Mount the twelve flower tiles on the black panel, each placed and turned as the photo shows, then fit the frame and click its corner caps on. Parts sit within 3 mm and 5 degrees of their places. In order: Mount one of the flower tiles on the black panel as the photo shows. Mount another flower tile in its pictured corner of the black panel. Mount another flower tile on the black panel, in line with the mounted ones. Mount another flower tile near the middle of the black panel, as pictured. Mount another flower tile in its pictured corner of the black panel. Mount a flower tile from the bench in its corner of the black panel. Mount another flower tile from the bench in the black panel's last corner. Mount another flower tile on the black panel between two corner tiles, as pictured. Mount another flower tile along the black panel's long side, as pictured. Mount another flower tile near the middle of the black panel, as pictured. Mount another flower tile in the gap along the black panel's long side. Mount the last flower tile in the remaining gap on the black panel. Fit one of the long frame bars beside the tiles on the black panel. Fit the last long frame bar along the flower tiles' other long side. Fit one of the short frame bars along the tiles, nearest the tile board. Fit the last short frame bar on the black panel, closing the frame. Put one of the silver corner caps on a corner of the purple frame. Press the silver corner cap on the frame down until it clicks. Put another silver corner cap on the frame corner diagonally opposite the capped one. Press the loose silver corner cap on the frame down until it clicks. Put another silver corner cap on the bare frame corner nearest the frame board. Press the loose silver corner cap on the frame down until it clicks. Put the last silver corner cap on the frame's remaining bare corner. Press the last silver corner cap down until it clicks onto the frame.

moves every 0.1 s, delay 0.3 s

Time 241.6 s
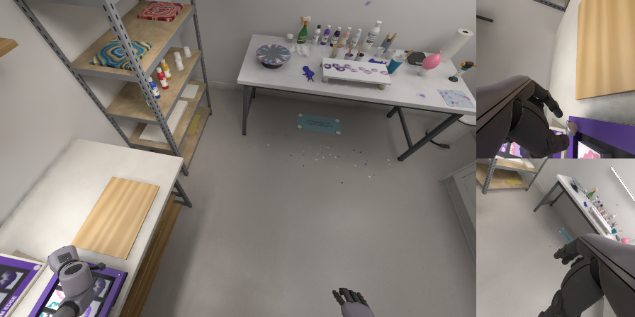C558 R583692229516599497502503600096t515488623i526605624m505606625r484606622l460602603e559627129 L335717267440577480550517415015t515475624i522433626m505457574r489460566l473462560e387631194

L497505501499500500500
L498505500
L497505499
L496504498
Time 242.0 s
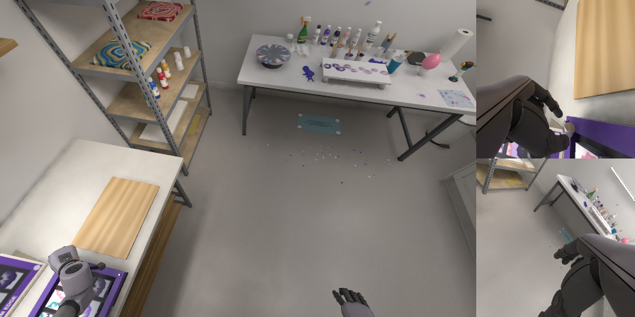C558 R583692229516599497502503600096t515488623i526605624m505606625r484606622l460602603e559627129 L334719267440577479550516415015t515475624i522433626m505457574r489460566l473462560e388633195

L496504499
L497504499
L497505499
L496505499
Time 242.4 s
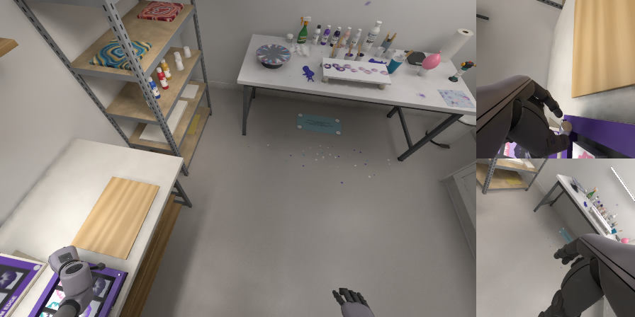C558 R583692229516599497502503600096t515488623i526605624m505606625r484606622l460602603e559627129 L332721267440577479550516415015t515475624i522433626m505457574r489460566l473462559e389633197

L496505499
L497504499
L497503499
L498502499
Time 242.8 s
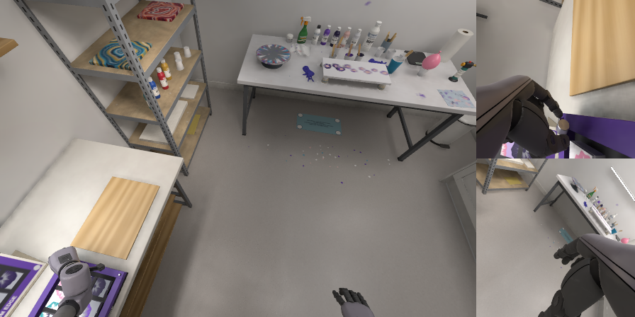C558 R583692229516599497502503600096t515488623i526605624m505606625r484606622l460602603e559627129 L331723266440577479550516415015t515475624i522433626m505457574r489460566l473462560e389634198

hold
L500501500
hold
hold
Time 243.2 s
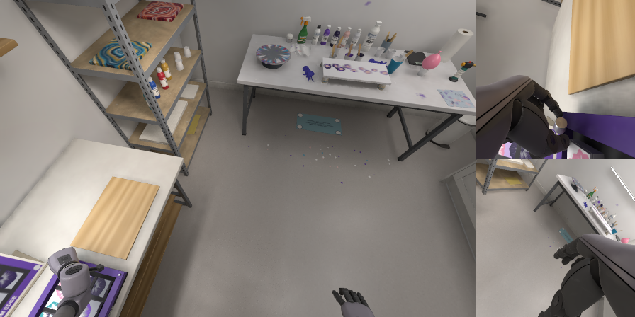C558 R583692229516599497502503600096t515488623i526605624m505606625r484606622l460602603e559627129 L330724266440577479550516415015t515475624i522433626m505457574r489460566l473462560e390635199

Lt500498500i500501500
Lt500495500i499505500
Lt500494500
Lt500495500i499506500
Lt500496500i499507500
Lt500496500i499507499
Lt501498499i500504498
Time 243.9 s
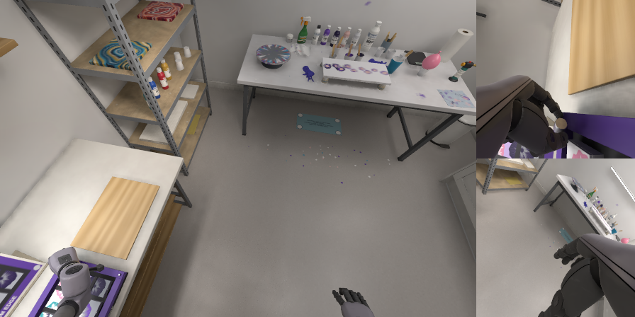C558 R583692229516599497502503600096t515488623i526605624m505606625r484606622l460602603e559627129 L330724266440577479550516415008t515469624i522437626m505457574r489460566l473462560e390635199

Lt501494498i499508497m500500498r500500498l500500498
Lt501493498m500500497r500500497
Lt501495499i500505499m500500497l500500497
Lm500500497r500500497
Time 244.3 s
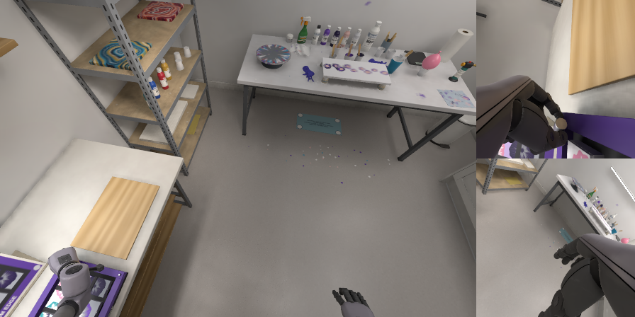C558 R583692229516599497502503600096t515488623i526605624m505606625r484606622l460602603e559627129 L330724266440577479550516415006t515469624i522439626m505456574r489460566l473462559e390635199

Lt501495499i499506498m500500497r500500497l500500498
Lt501494498m500500497l500499498
Lt501492498i499508497m500500497r500499498
Lm500500497r500499498l500499498
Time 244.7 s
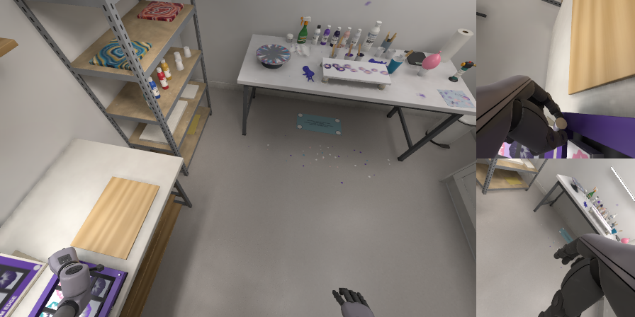C558 R583692229516599497502503600096t515488623i526605624m505606625r484606622l460602603e559627129 L330724266440577479550516415006t515468624i522439626m505456570r489460562l473462556e390635199

Lr500499498l500499498
L500499500t502495499i500506499m500499498r500499498
L500496500t502496499i500505499m500499500r500499499
L500493500m500500501r500500501l500500501
